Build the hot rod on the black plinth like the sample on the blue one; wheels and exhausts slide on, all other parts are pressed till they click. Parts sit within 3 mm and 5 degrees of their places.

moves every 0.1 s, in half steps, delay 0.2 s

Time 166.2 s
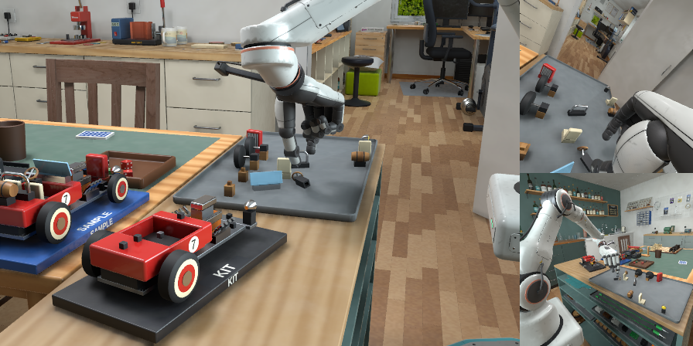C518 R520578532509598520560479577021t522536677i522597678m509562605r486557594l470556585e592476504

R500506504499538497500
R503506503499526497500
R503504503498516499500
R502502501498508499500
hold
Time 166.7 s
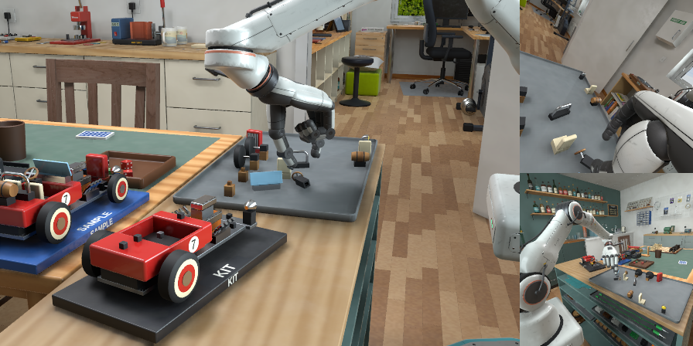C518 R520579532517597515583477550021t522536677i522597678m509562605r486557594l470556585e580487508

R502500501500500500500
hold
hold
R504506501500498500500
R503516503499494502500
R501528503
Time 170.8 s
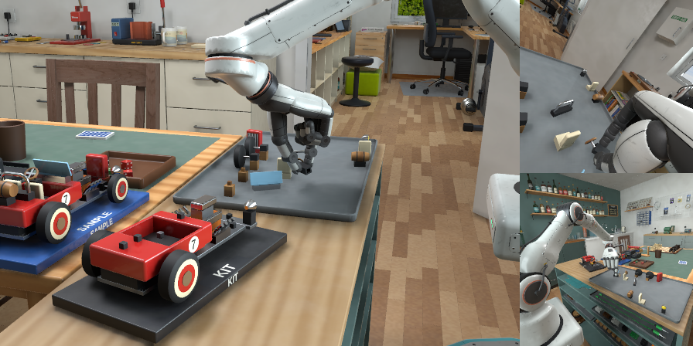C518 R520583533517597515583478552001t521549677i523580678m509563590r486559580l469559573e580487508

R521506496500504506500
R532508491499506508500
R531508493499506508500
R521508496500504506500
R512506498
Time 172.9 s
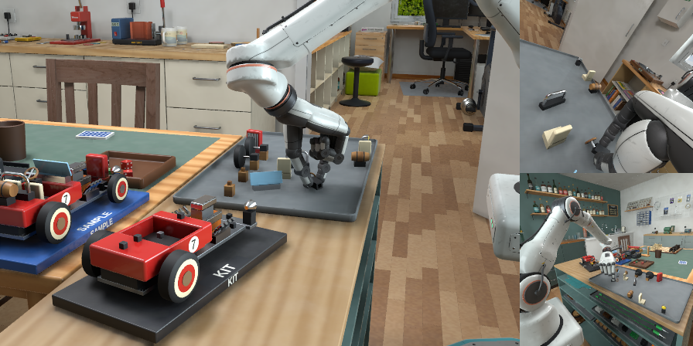C518 R526590531510599514587485547003t521548677i523580678m509564589r486560580l469560572e584482508

Rt500498500i500502500
Rt500498500i500503500
Rt500494500i499509500m500497504r500499502l501497503
Rt500496500m500499505r500497509l500498504
Rm500499511l501497508
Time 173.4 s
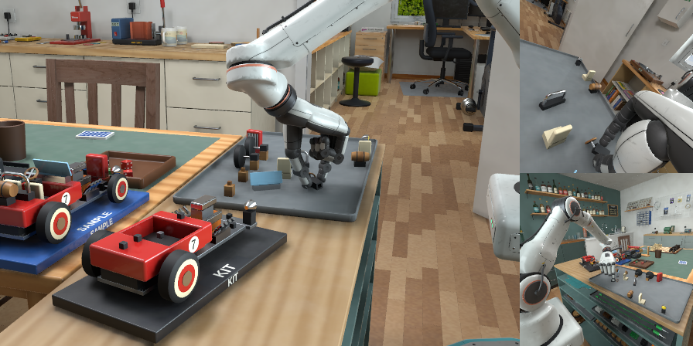C518 R526590531510599514587485547007t521545677i523583678m509564589r486560580l469560572e584482508

Rm499501507r500499505l500500505
Rm499500504r500500503l501500503
Rm500500503r500500503l501500502
Rm500500503l500500502
Rm500500503r500500503l500500502
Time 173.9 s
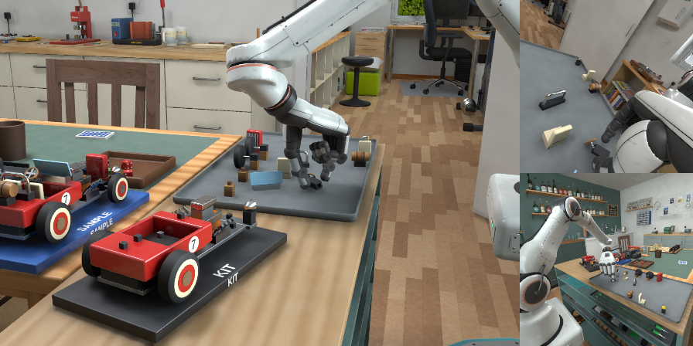C518 R526590531510599514587485547014t521542677i522591678m509562599r486557589l469557580e584482508

Rm500500503r500500503l500500502
Rm500500503
R502490501l501499501
R502478501m500500502l501499501
R502468501t500495500i499505500l501499501
R501464503
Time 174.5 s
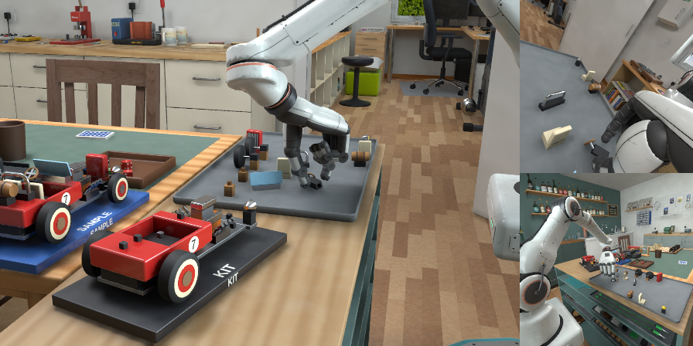C518 R526588531510599514587485547013t521542677i522591678m509562605r486557594l470556584e585482508

R503464508498500499500
R506466522496502499500i500502500
R511468543495502496500
R515472569492502493500
R518478594489502489500
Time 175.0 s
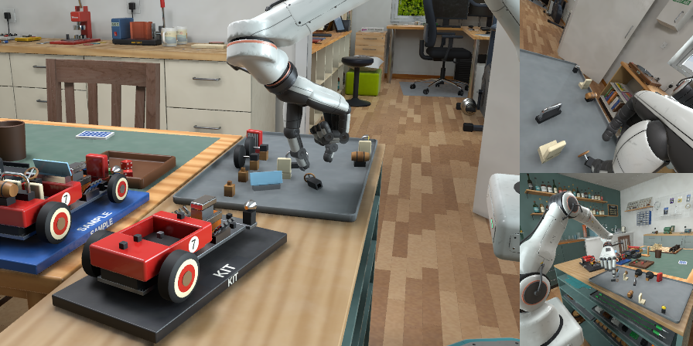C518 R527580534510599512587485547021t521537677i522596678m509562606r486557594l470555584e588479509

R522484610487502488500
R524490617486502488500
R527492621486502486500
R526494618488502487500
R525498616489500489500
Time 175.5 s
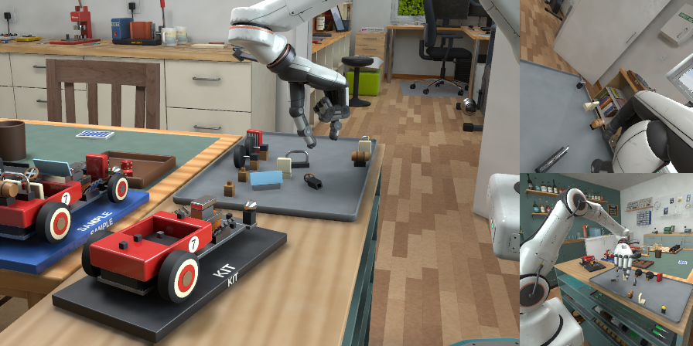C518 R533575564522598497586482548021t521537677i522596678m509562606r486557594l470555584e588480525

R523502604491500490500
R521504586493500491500
R515504560495500491500
R508504538498500495500
R505504519
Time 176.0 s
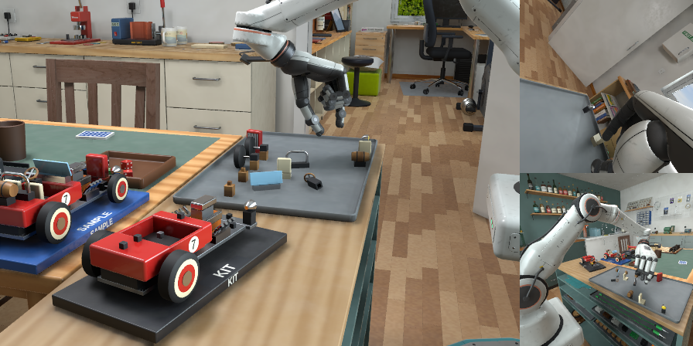C518 R540575589531594487585479549021t521537677i522596678m509562606r486557594l470555584e584487538

hold
hold
hold
R500498500500500500500
hold
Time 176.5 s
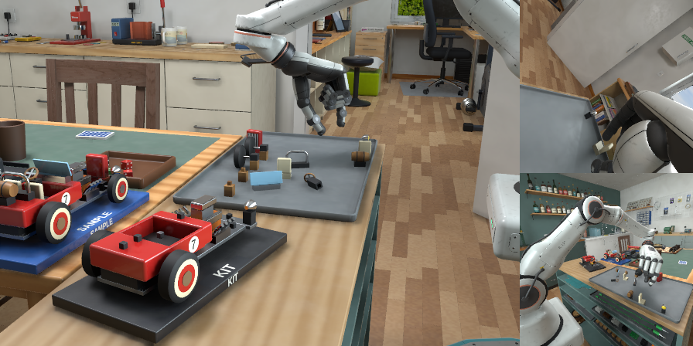C518 R540576591532594487585478549021t521537677i522596678m509562606r486557594l470555584e584488539

B500506500
B499518500
B498533500
B497545500
B497553500
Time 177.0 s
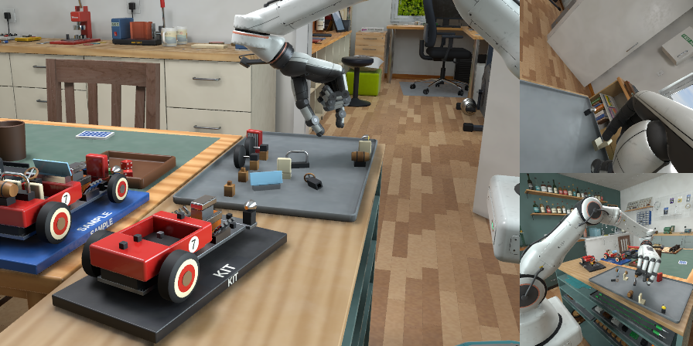C518 R538576585532594486585478549021t521537677i522596678m509562606r486557594l470555584e582489532

B497559500
B496561500
B496560500
B497556500
B498551500
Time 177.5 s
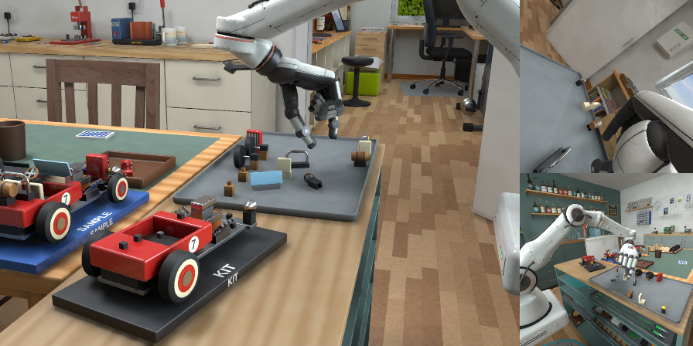C518 R531575557532594487585478549021t521537677i522596678m509562606r486557594l470555584e575489508

B498541500
B498530500
B499516500
hold
hold
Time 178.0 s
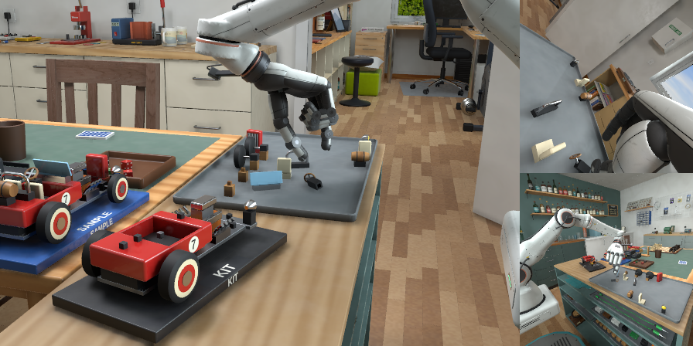C518 R525575534532594487584478549021t521537677i522596678m509562606r486557594l470555584e569489482

hold
hold
hold
hold
hold
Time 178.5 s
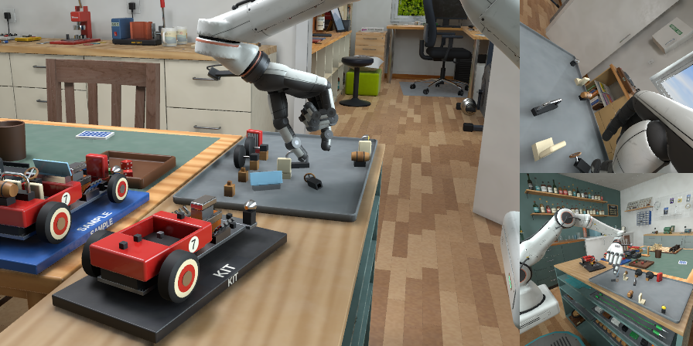C518 R525575534532594487585478549021t521537677i522596678m509562606r486557594l470555584e569489482

R501510496500502500500
R500522494500504500500
R500528494500504500500
R500528494502504501500
R500534496
R501542498
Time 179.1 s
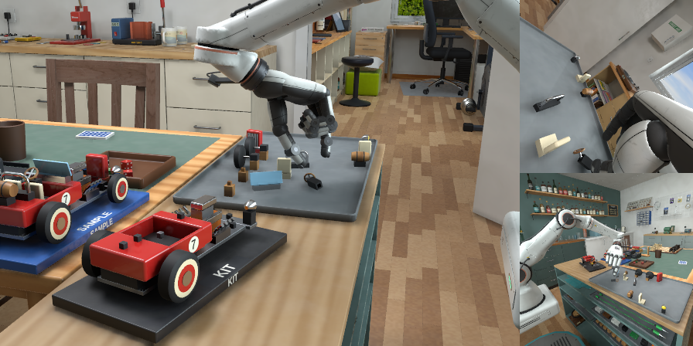C518 R525580533532594486586478546021t521537677i522596678m509562606r486557594l470555584e567491483

R502538501
R502522501
R502512501
R503506499
R503504499t501499500
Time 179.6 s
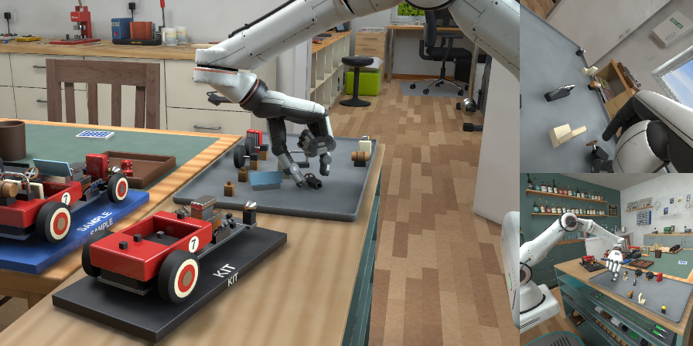C518 R525589533532594487586477546021t521537677i522596678m509562606r486557594l470555584e565494484

hold
hold
Rt502502500i500496500
Rt501504500i500494500
hold
Rt501504500i500494500
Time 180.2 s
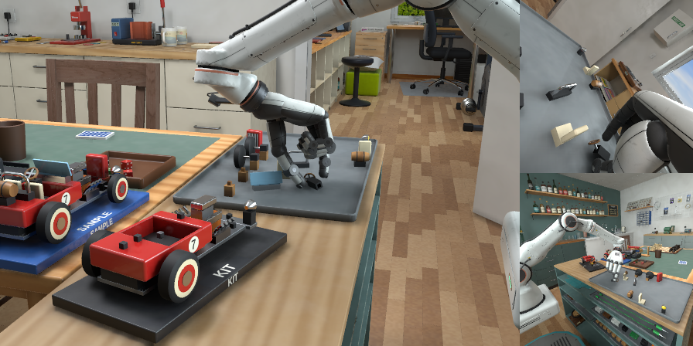C518 R524590533531594486586478546018t520538676i522593678m509562606r486557594l470555584e565493484

Rt501505500i500494500
Rt501505500i500494500
Rt501505500i501493500
Rt501505500i501494500
Rt501506500i501493500
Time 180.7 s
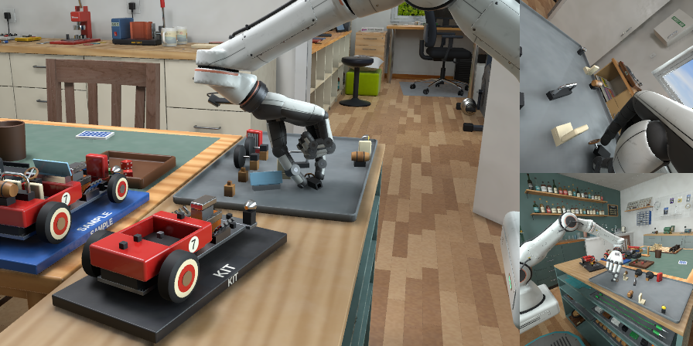C518 R524590533531594486586478546009t520543677i522584679m509562606r486557594l470555584e565493484

Rt501506500i501493500
Rt501506500i500498500
Rt501504499i501495498m500500499
Rt501509497i501490496m500500497r500500497l500501498
Rt502513495i503484494m500499495r500500496l501500496
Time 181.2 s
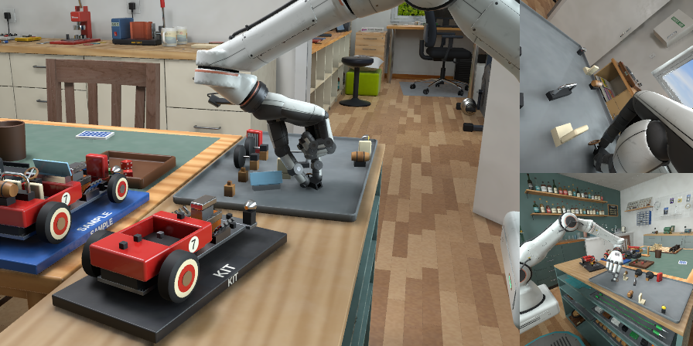C518 R525590533531594486586478546002t521547678i523579680m509562606r486557594l470555584e565494484

Rt502515495m500500495r500500496l501501496
R503496499m500500495r500500496l501501496
R502490501i502485495m500500495r500500496l501501496
R502480501t502514496m500500496r500500496
R503474499m500500496r500501496l500501497
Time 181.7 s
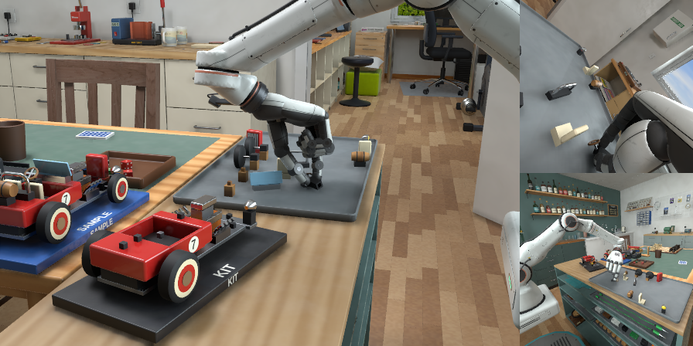C518 R525589533531594487586478546001t521547676i524578679m509562598r486557588l470557578e565493484

R501470498m500500496r499501496l500500497
R500470500m500500496r499501496l500501497
R502480501m500500496r499501497l500501497
R503494499
Rm500502498r500502498l500501499
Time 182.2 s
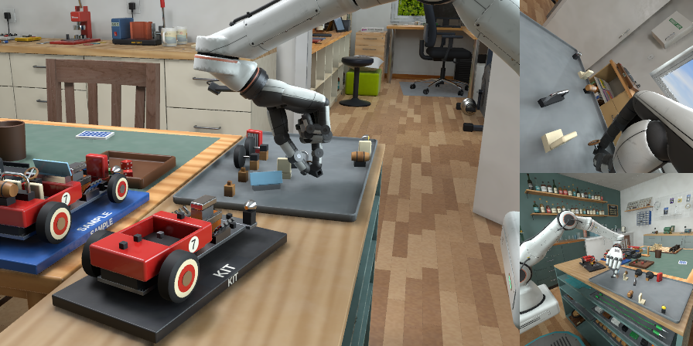C518 R525583533531594487586478546001t521547676i523577679m509562592r486558582l470558574e567491483

hold
hold
Rm500500499r499502499
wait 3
R503492499499494502500
R503484499500488504500
R505478498503478508500
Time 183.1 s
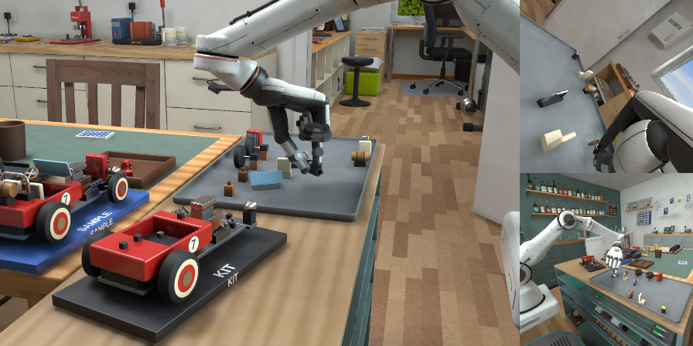C518 R525583533531594487586478546002t521547676i523577679m509564589r485561580l469559573e567490482

R507478499506468513500
R507478499504460517500
R509478499503454519500
R509480499501452520500
R509480499500452522500
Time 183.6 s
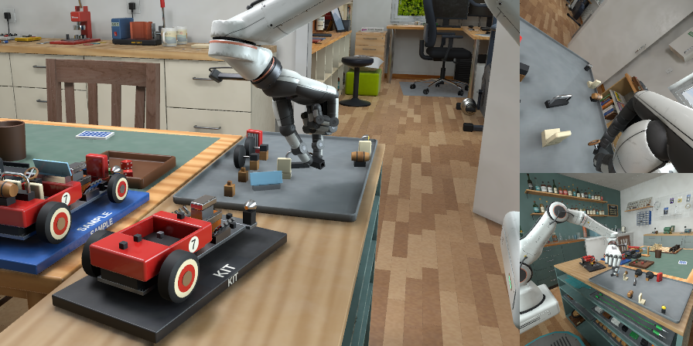C518 R525578533525597495574484565002t521547676i523577679m509564589r485561580l469559573e576479476

R510478502498452521500
R510478502496454520500
R508480501496462516500
R506480500497470512500
R506480502499480508500
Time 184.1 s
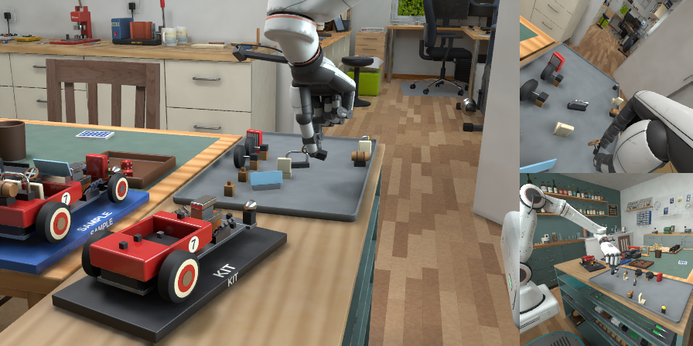C518 R526573534506600501536497593002t521547676i523577679m509564589r485561580l469559573e603463466

R504480501498488506500
R502488501
hold
hold
hold
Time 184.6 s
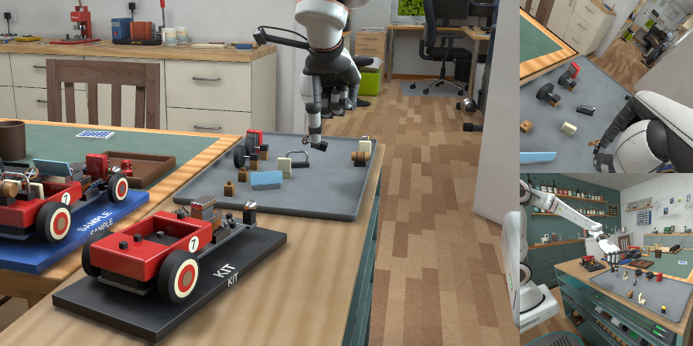C518 R527569534501600499523500597002t521547676i523577679m509564589r485561580l469559573e610461464

R504504501500496504500
R504508501501488509500
R506510500502480516500
R508512501502472522500
R510512502500466528500
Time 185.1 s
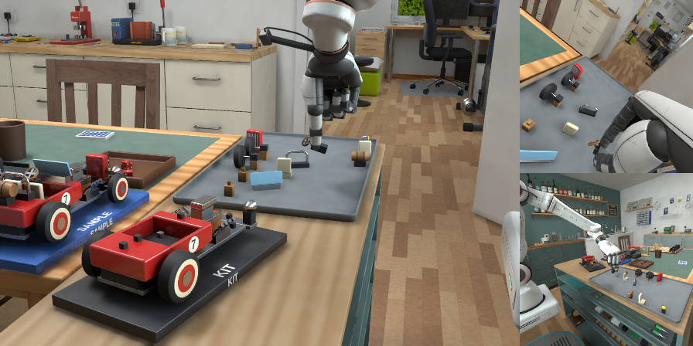C518 R527571534496600500517501599002t521547676i523577679m509564589r485561580l469559573e612461463

R512512503498464532500
R512510503496468531500
R510510502494470530500
R506508502495476524500
R506504502496486516500
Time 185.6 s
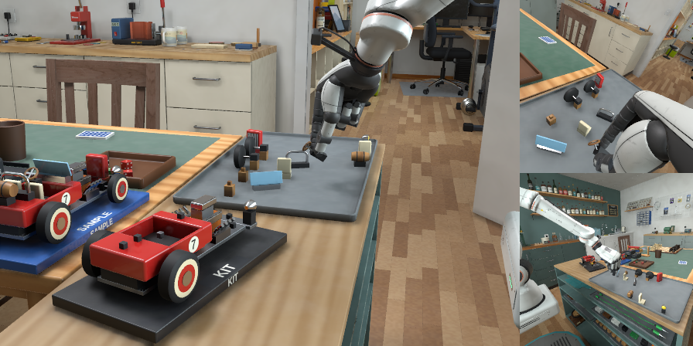C518 R528575534470595491483504598002t521547676i523577679m509564589r485561580l469559573e628459457

R504500501498494510500
R503498503500496506500
R502502501498494506500
R503504499496494505500
R502502501498494506500
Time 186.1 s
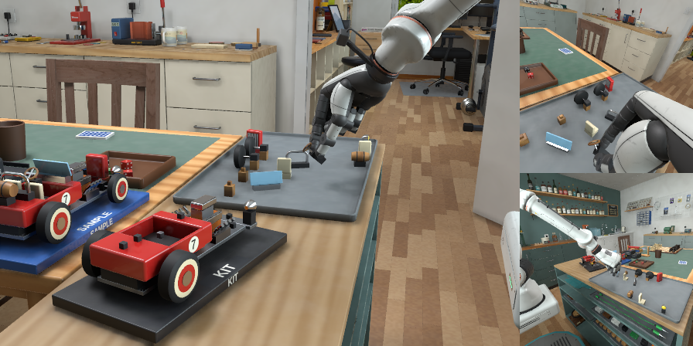C518 R528575534462591486474504596002t521547676i523577679m509564589r485561580l469559573e629459456

R500498504500496506500
hold
R502500501499498502500
R503500499499498502500
R503502499499498504500
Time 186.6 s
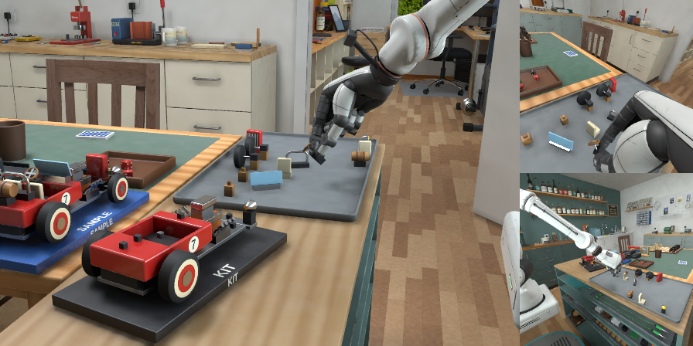C518 R528576535459590484471504595002t521547676i523577679m509564589r485561580l469559573e629459456

R500500500499498504500
hold
hold
hold
hold
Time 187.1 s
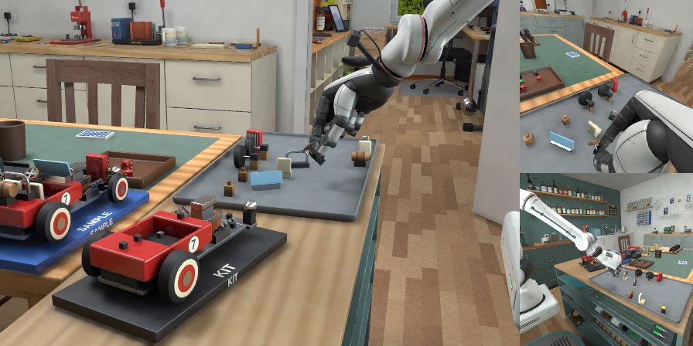C518 R528576535458589482469504595002t521547676i523577679m509564589r485561580l469559573e628459457

R503502499497496503500
R503504499496494505500
R502504501497494507500
R501502503497494507500
R501502503497494507500
R503502503496490509500
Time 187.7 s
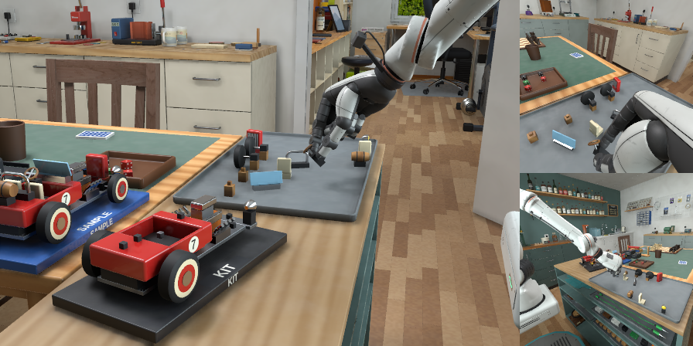C518 R528577535455587479466505594002t521547676i523577679m509564589r485561580l469559573e628459458

R504506501495486513500
R502506505491486516500
R502506505491488516500
R504506506492488514500
R505506504492490514500
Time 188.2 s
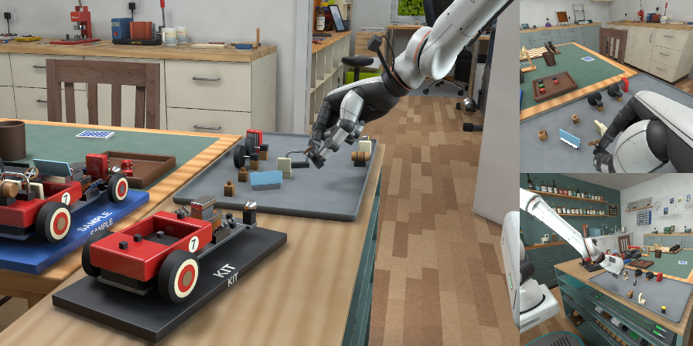C518 R528578535449580469455506589002t521547676i523577679m509564589r485561580l469559573e624459463

R503508503490490513500
R503508503490490515500
R503508503490490515500
R503510503488492513500
R503510503489492511500
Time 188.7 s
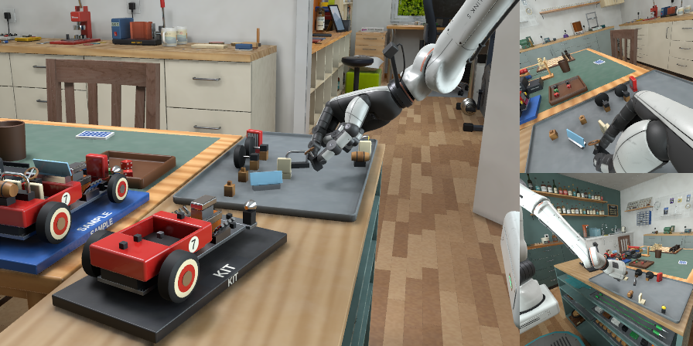C518 R529580535442569456445507583002t521547676i523577679m509564589r485561580l469559573e619462475

R504508501489492511500
R503508503488492513500
R501508503488492513500
R503510503488494513500
R503512503488494513500
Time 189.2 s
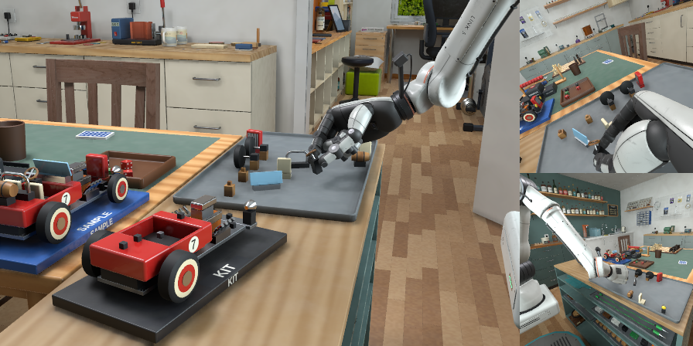C518 R529582536439557445437509578002t521547676i523577679m509564589r485561580l469559573e616466488

R502514501489494511500
R502514501493496508500
R503510499496500505500
hold
hold
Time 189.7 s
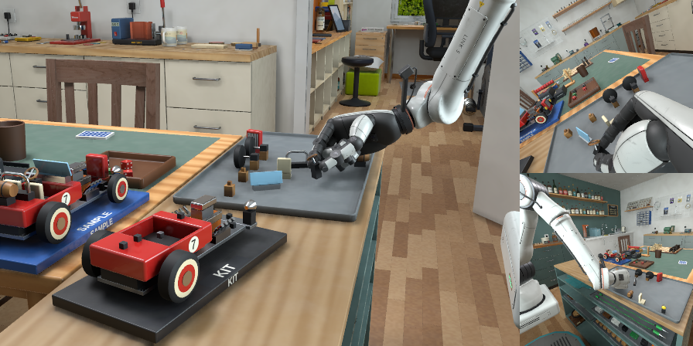C518 R529585536437547438434509574002t521547676i523577679m509564589r485561580l469559573e614471498

hold
hold
R498498499
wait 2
R501500498
R501504498500498500500
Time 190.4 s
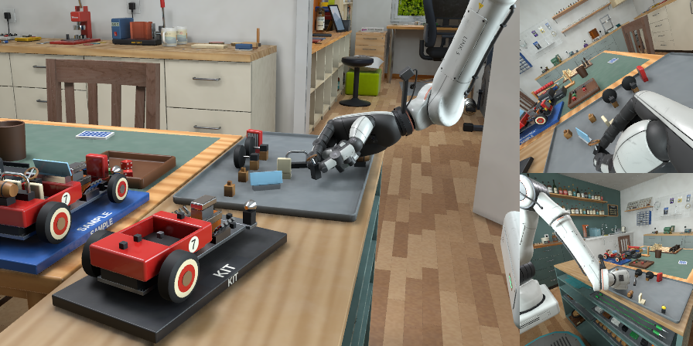C518 R529585536437547438434509575002t521547676i523577679m509564589r485561580l469559573e614471498

R501510498498496499500
R500510500
R500504500
R501500498
hold
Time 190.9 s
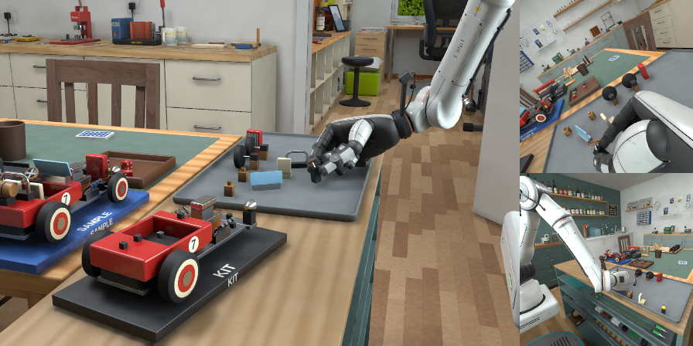C518 R529587536438547437433510573002t521547676i523577679m509564589r485561580l469559573e613472500

hold
R502500494510500502500
R503502493520500504500
R502504494514500503500
R500504496t502511497i502489496
Rt501504499i501496499
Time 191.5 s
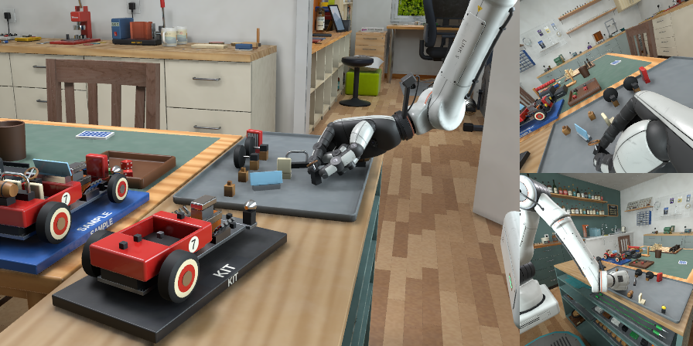C518 R529588535437551441433502574002t521547676i523577679m509564589r485561580l469559573e613471498

Rt500499500i500501500
Rt500499500
Rt500498500i500502500
Rt500498500i499502500
Rt500495500i499507500m500499502r500499502l500499502
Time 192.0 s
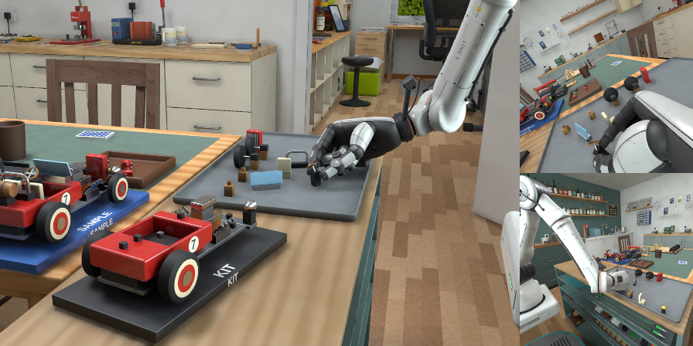C518 R529588535437551441433502574005t521545677i523579679m509564589r485561580l469559573e613472499

Rt500490500i498514499m500500503r500498506l500500504
Rt501492500i499514499m500498510r500498505l500499505
Rt501497500m500499506r500498509l502496506
R500500500t501502500i500503500m500497507l502496507
Rm499498505r500499507l501500507
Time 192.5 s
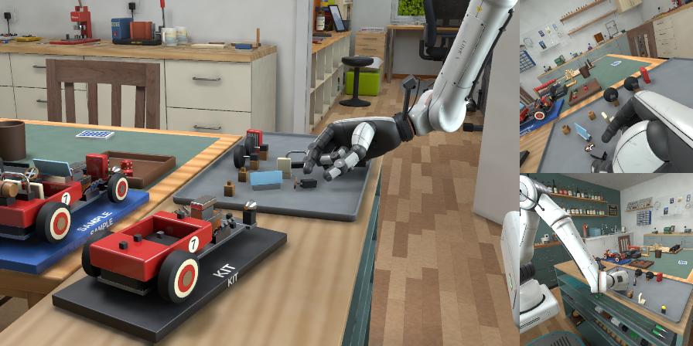C518 R529588535437551441433502574021t521536677i522594678m510562597r485558587l469557578e613472499

Rm499499505r500500503l500500508
Rr500500502l500500506
Rm500501503l500500505
hold
Rm500501502
Rm500502502l500500501
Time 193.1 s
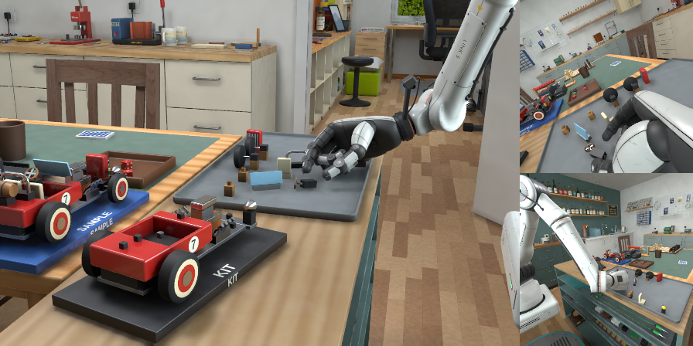C518 R529588535437552442433502574018t522538677i522595678m509560604r486557594l470555588e613471498

hold
Rm500501501l500500499
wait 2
Rl500501499
R501498498500500500500l500501498
R499490497503500497500
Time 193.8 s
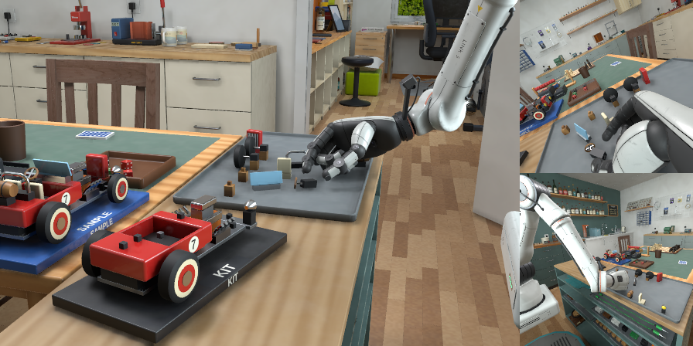C518 R529588535437552442433502574019t522538677i522595678m509562605r486557594l470555587e613471498

R497480497507500492500
R496472494515502484500
R493470491523502475500t500498500i500502500
R490470487529502466500
R488470487532504463500i499501500
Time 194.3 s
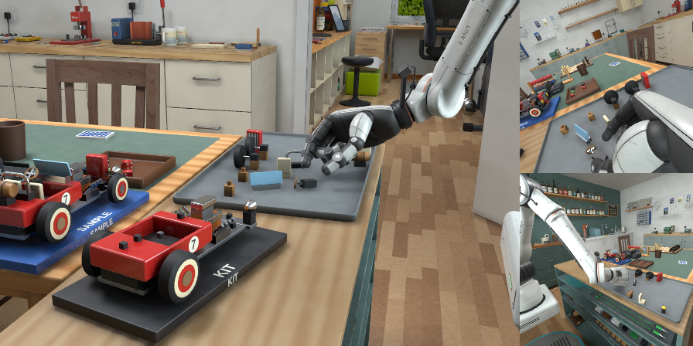C518 R528584535443565449434502575019t521538677i522595678m509562606r486557593l470556585e616465486

R488474487533504461500
R487480488530504463500
R489484491525504471500
R493490495518502481500
R495496496512500486500
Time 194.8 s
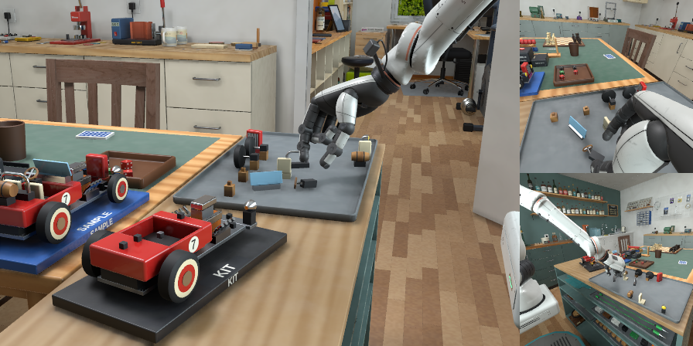C518 R526579533468590472438503578022t521536677i521596678m509562606r486557593l470556585e623459464

R495498496510500487500
R495498496510502487500
R495498496512502487500
R496500494510502487500
R497498497509502489500
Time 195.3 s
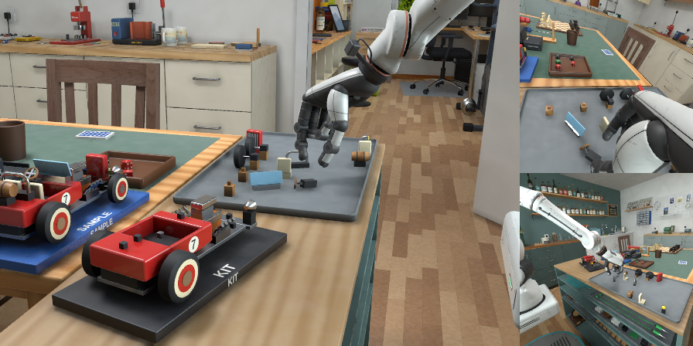C518 R525579532480596482439502579022t521536677i521596678m509562606r486557593l470556585e624459461

R497498497509500489500
R495498496509500489500
R495500496510502487500
R497500497510502487500
R497498497510502487500
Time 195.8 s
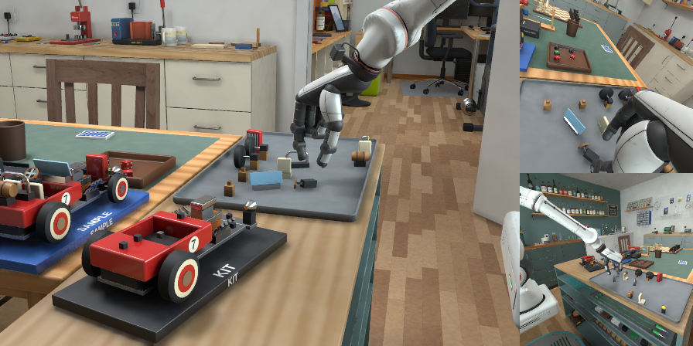C518 R524579532490599491440502580022t521536677i521596678m509562606r486557593l470556585e623459461

R495498496513502484500
R491498494518502477500
R490500494519502473500
R488502493523502470500
R487504490528504464500
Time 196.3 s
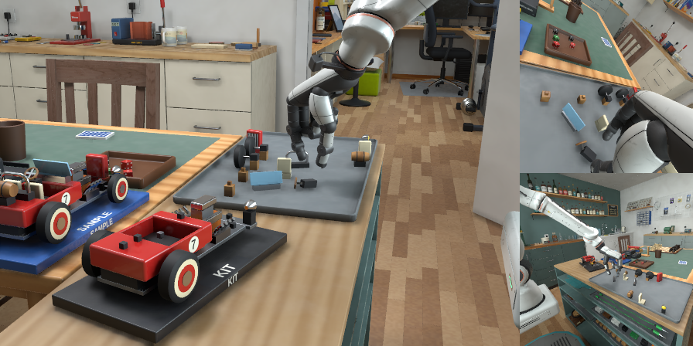C518 R524579531506600502442502581022t521536677i521596678m509562606r486557593l470556585e620459461

R483504489530504458500
R483506489528504457500
R487510490524504462500
R490510492519502469500
R494508493513502477500
